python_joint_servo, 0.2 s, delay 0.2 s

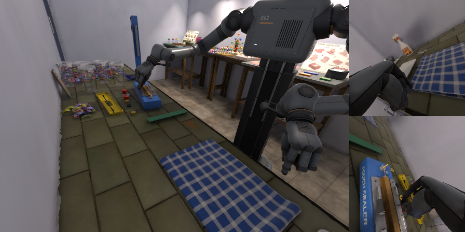R joints -13 54 4 106 42 -42 -9, 531 -506 86, 23 -26 -94, 95 28 15, 0, tips 17 39 122, 25 62 125, 6 45 63, -14 43 57. L joints 15 43 -43 104 -15 -71 84, 599 253 71, 30 15 -94, -85 -40 -34, 0, tips 24 -44 81, 24 -47 124, 6 -44 75, -13 -41 67. Torso joints 660. Base. Camera 1031 228 395, -64 -59 -50, -69 72 4
right.servo_j([-0.223, 0.938, 0.064, 1.848, 0.741, -0.738, -0.164])
right.gripper.move(0.000)
right.move_thumb(0.017, 0.039, 0.122)
right.move_index(0.025, 0.062, 0.125)
right.move_middle(0.006, 0.045, 0.063)
right.move_ring(-0.014, 0.043, 0.057)
left.servo_j([0.261, 0.759, -0.754, 1.822, -0.268, -1.234, 1.460])
left.gripper.move(0.000)
left.move_thumb(0.024, -0.044, 0.081)
left.move_index(0.024, -0.047, 0.124)
left.move_middle(0.006, -0.044, 0.075)
left.move_ring(-0.013, -0.041, 0.067)
torso.move(0.660)
base.move(0.000, 0.000, 0.000)

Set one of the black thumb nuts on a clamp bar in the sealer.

right.servo_j([-0.224, 0.944, 0.066, 1.835, 0.757, -0.733, -0.176])
right.move_thumb(0.020, 0.050, 0.119)
right.move_index(0.023, 0.042, 0.117)
left.servo_j([0.262, 0.757, -0.755, 1.823, -0.269, -1.237, 1.459])
left.move_index(0.023, -0.047, 0.124)
base.move(0.000, 0.000, 0.001)
